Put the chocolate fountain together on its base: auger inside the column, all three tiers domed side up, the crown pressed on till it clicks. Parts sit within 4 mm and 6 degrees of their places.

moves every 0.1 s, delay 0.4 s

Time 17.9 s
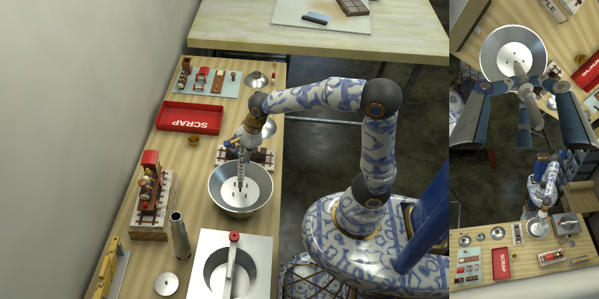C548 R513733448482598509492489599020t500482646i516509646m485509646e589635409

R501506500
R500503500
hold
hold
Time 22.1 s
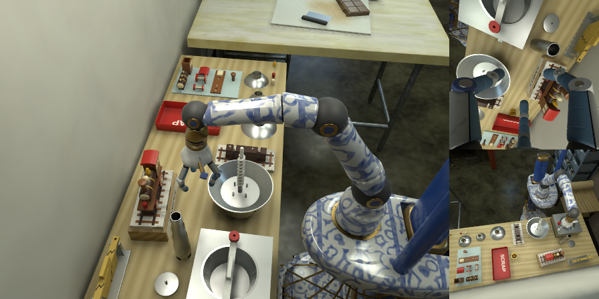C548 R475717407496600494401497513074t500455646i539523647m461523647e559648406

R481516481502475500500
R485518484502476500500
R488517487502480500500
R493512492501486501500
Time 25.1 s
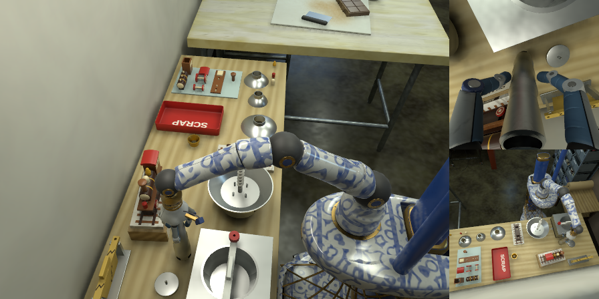C548 R461759391500600500417500444049t500468647i528516647m471517646e538671401

Rt500502500i499500500m500499500
Rt500515495i486492494m514492494
Rt500527488i472484483m527484484
Rt500533482i464478473m536479474
R500498500i465478475
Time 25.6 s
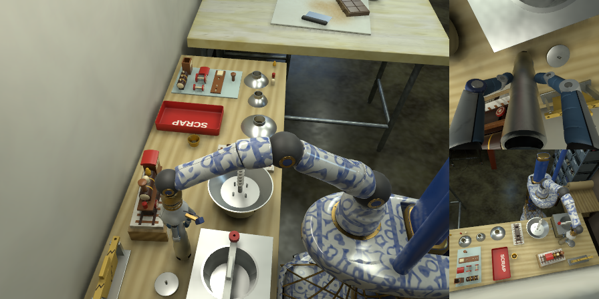C548 R461759391500600500417500444042t500469647i524514647m475514647e538671401

R500491500m535478475
R500480501t500530484
R500463503
R500449507
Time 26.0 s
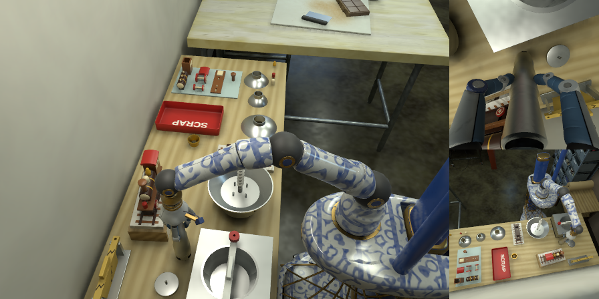C548 R461759391500600500417500444037t500473646i522514645m477515645e538671401

R502442515
R505441523500499500500
R511441527
R518443528
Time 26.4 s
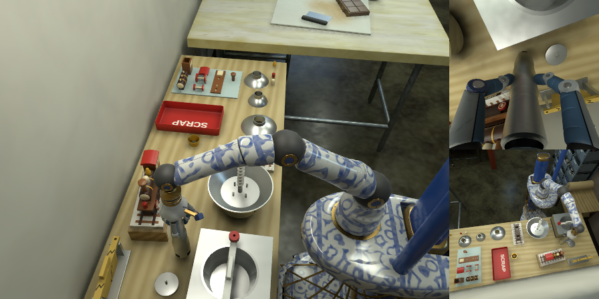C548 R460748392500600500417500444037t500473646i523513645m477515645e540667401

R526447526
R533449524
R538452522
R541453521m534477476
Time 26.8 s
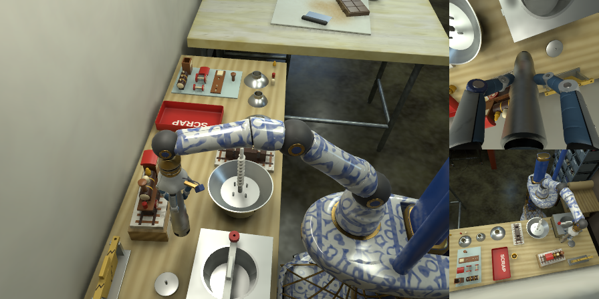C548 R463723402500600500418500443037t500473646i523513645m477515645e547660406

R541455521
R542455522
R542456523
R541457525
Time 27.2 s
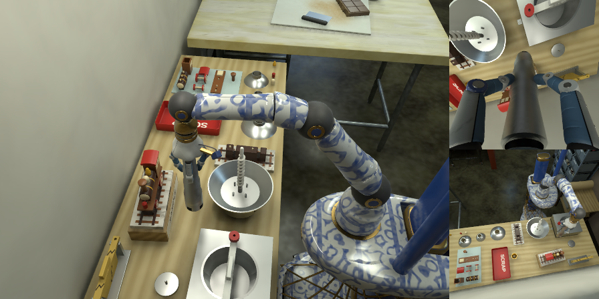C548 R478702412499600500418499443037t500473646i523513645m477515645e561647409

R538462528
R533470530
R523481525
R513491516
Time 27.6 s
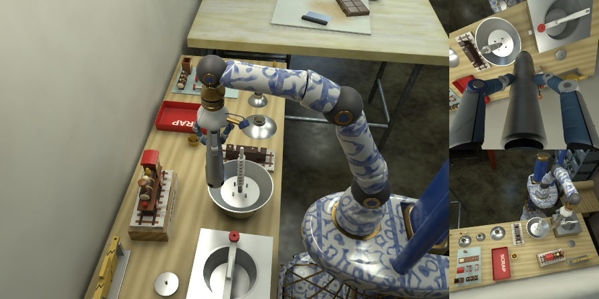C548 R495682422499600500418499443037t500473646i522513645m477514645e575640411

R505496509i466479476m534476475
R502498504
R501499502
hold
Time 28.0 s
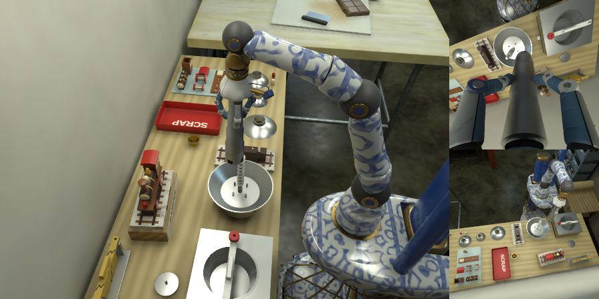C548 R507672434499600500418499443037t500473646i522513645m477514645e581638412

hold
hold
R501498500
hold
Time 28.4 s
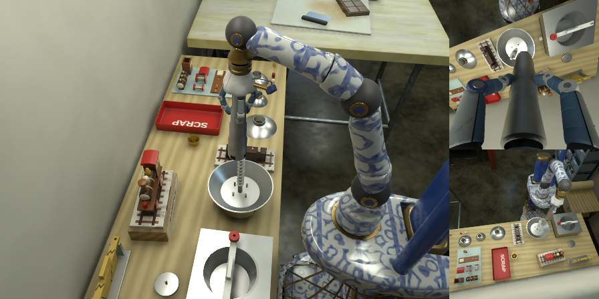C548 R508671436500600500418500443037t500473646i522513645m477514645e581638413

hold
R500499500
R500499501
R503500508
R506501517
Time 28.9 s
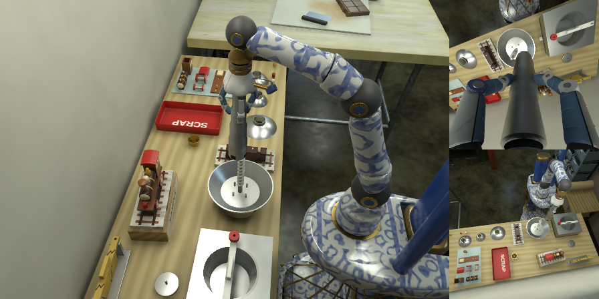C548 R508671436500600500418500443037t500473646i522513645m477514645e581638413

R510504526
R511509528
R508520520
R503531509501500500500
R501531501
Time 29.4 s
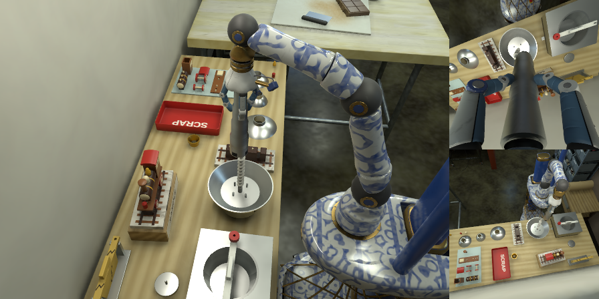C548 R511673442500600500418500443037t500473646i522513645m477514645e582638414

R501526499
R501523500
R500524500
R500532500
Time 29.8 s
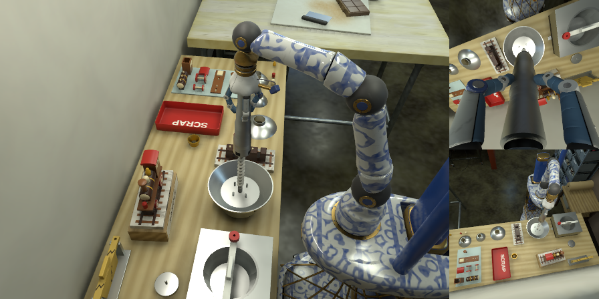C548 R513684448500600500418500443037t500473646i522513645m477514645e586636414

R500542500
R500548500
R500551500
R501550500
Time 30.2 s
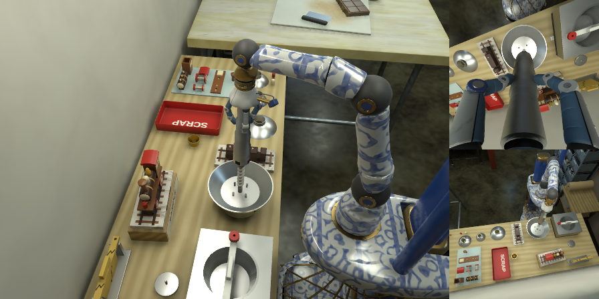C548 R513697448500600500418500443037t500473646i522513645m477514645e587636413

R501548500
R501537500
R500525500
R500517500i467478476m534476475
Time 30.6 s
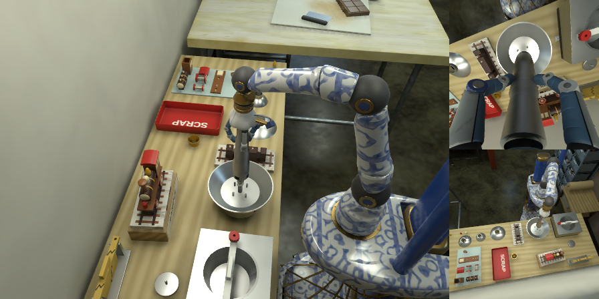C548 R513720448500600500418500443037t500473646i522513645m477514645e585637414

R500512500
R501511500
R501511500
R500510500
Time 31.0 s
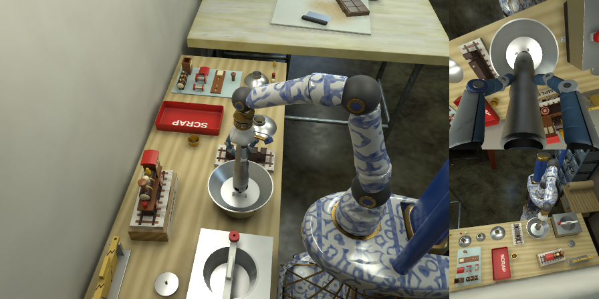C548 R513733448500600500418500443037t500473646i522513645m476514645e581638416

R500509500
R501506499
hold
R500500500
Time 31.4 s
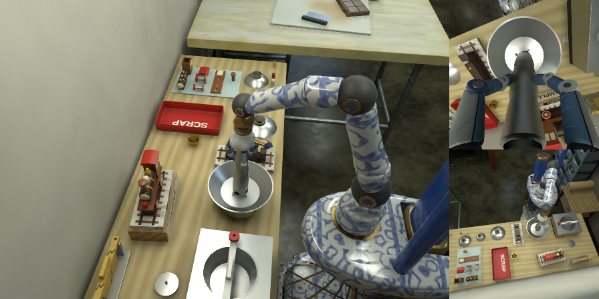C548 R513739448500600500418500443037t500473646i522513645m476514645e579639417

hold
hold
R500501500t500516494i482487491m519486491
Rt500499500i499500500m501500500
Ri501500500m499500500
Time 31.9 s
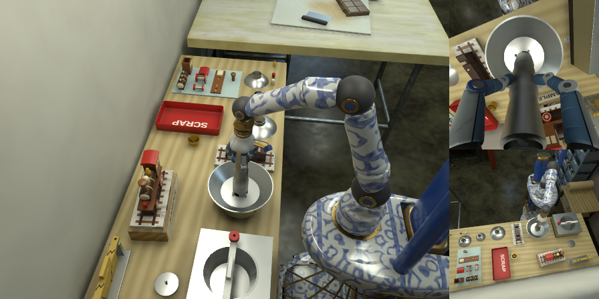C548 R513740448500600501418500443040t500471646i523514646m476514646e579639417

Rt500499500i501501500m499501500
Rt500499500i501501500m499501500
Rt500498500i501501500m498501500
Rt500494500i506503500m495503500
Ri506503500
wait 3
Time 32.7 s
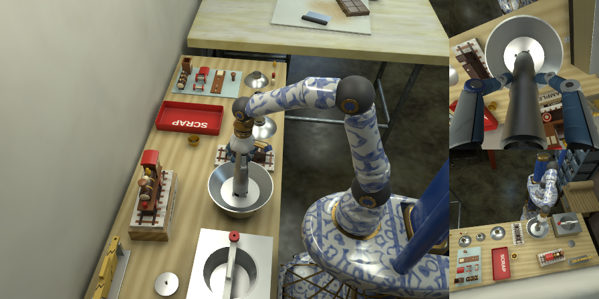C548 R513741448500600500418500443046t500468646i526516646m473516646e579639417

hold
R500492500t500494500i505503500m494503500
R500482500t500488500i510506500m489505500
R500467500t500484500i514508500m486508500
R501455500
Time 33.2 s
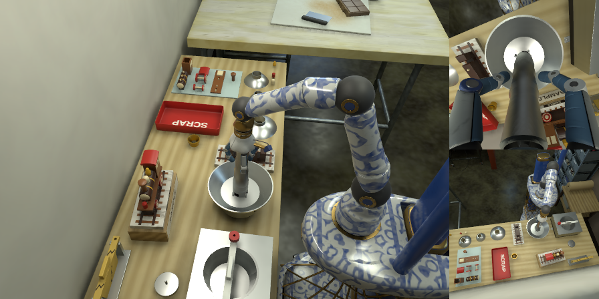C548 R513741448500600500418500443055t500464646i531518646m469518646e579639417

R501449502
R502450506
R505461518499501500500
R509475531498503500500
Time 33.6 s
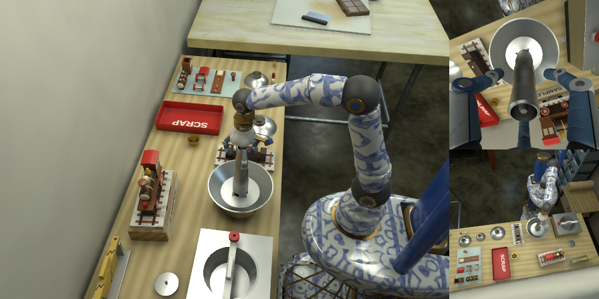C548 R513727448500600501418500443084t500449646i543525646m457525646e583637415

R512492545496506501500
R514506554495509503500
R515517557494513504500
R515523556493517506500
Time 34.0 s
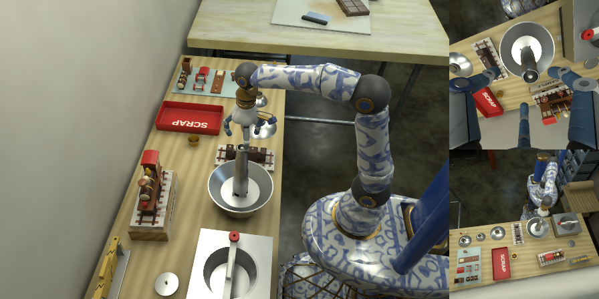C548 R515711455499600499417499445089t500447646i545526646m455527646e586637416

R514528555492519507500
R513531553492519508500
R513533551493519509500
R513533551493519509500
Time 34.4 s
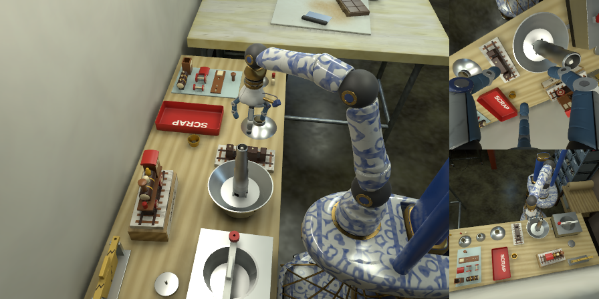C548 R521717478493599490408489462089t500447646i545526646m455527646e582640427

R514534550494519510500
R513535551495519511500
R513535550496519511500
R512536549497519511500
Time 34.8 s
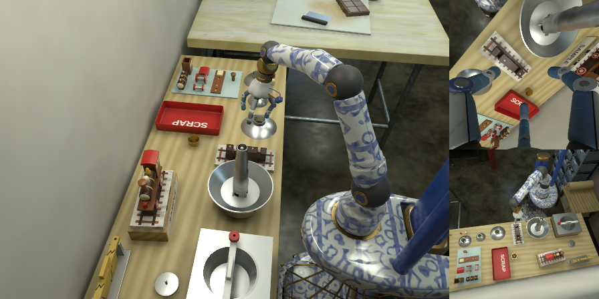C548 R526731501477596482403475492089t500447646i545526646m455527646e579649443

R512537548497520511500
R512537547498520512500
R511539544499519512500
R510541541500519512500
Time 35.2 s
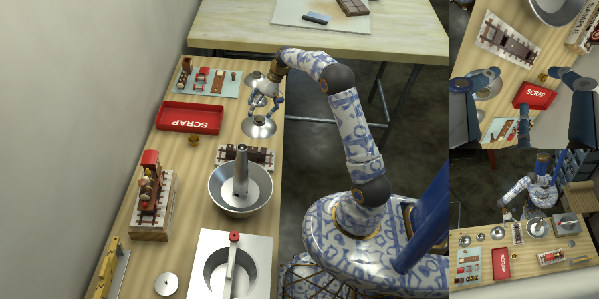C548 R531746523458589484410461521089t500447646i545526646m455527646e582661460

R508539533500517510500
R506534522501514508500
R502524513501510506500
R501515507501506504500
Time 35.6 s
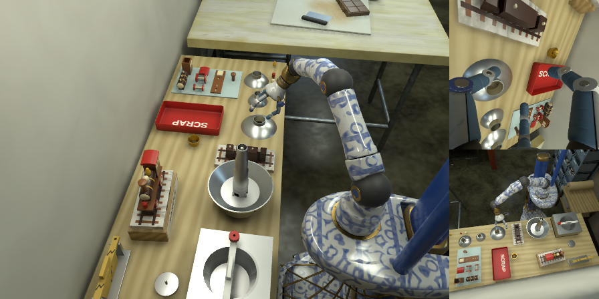C548 R536763543440580496428449546089t500447646i545526646m455527646e588676474

R499506502
hold
hold
R500500500
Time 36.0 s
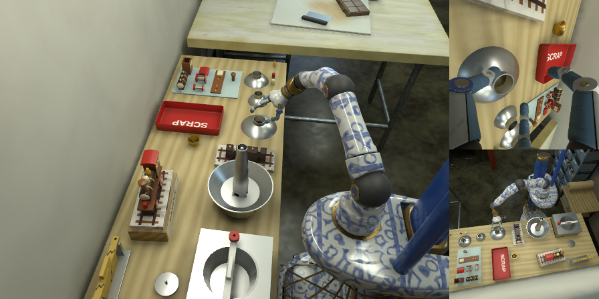C548 R538774550433574506440442556089t500447646i545526646m455527646e593683479

Rt500511500i492495500m489506500
Rt500526501i484490502m489506501
Rt500522503i488493504m490506501
Rt500521502i488493503m492504501
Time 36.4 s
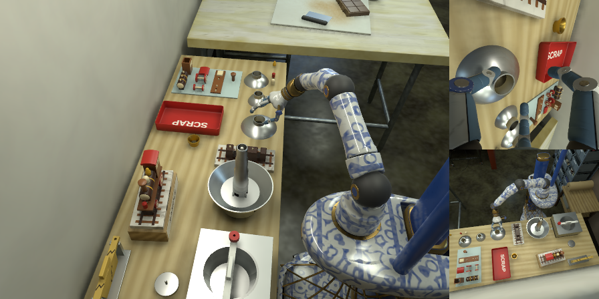C548 R537774550433574506441442556089t500447646i545526646m455527646e593683479

Rt500520499i485492501m492504501
Ri483490499m492504500
Ri482490497m492505499
Rm491505498
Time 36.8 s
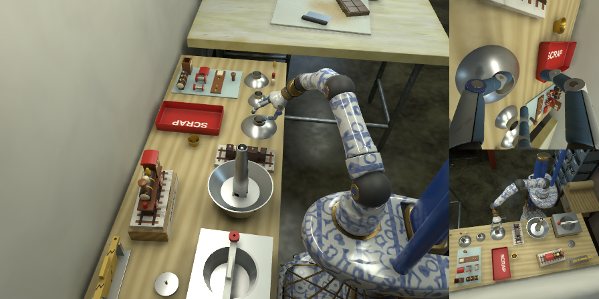C548 R537775550433574506441442556072t500472649i532519650m442534647e593683479

Ri493496498m492505498
hold
hold
R501502495
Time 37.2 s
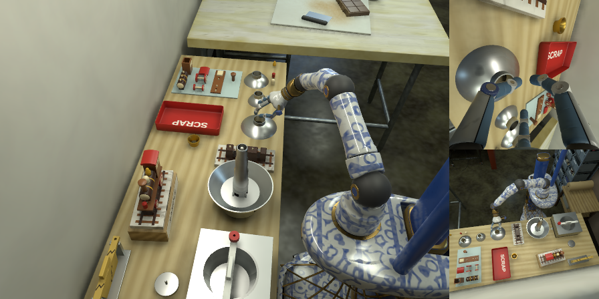C548 R537774550433574506441442556055t500488647i513508648m432539647e593683479

R503507492
R503517494
R501527498
R500531500
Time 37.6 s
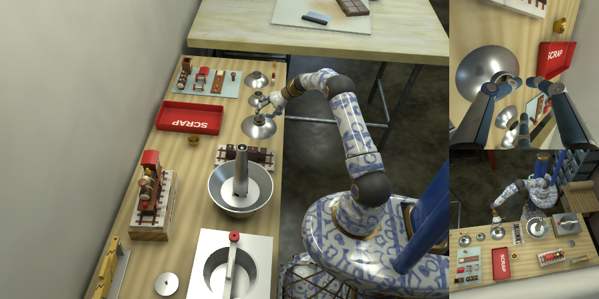C548 R538775549433574506441442556057t500488647i511506647m427543645e593683479

R500527500
R500521499e498513504
R500515500e497509502
R500508500
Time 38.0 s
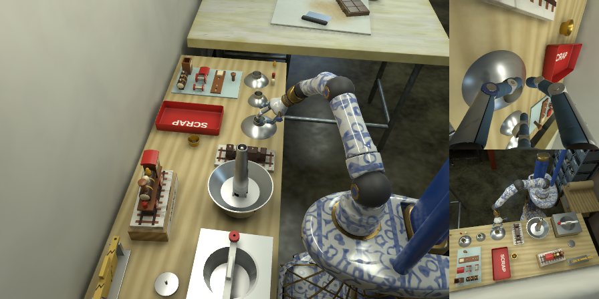C548 R538785548433574506441442556057t500488647i511506647m427543645e594688481

hold
hold
hold
Rt500503500i497498500m505497502
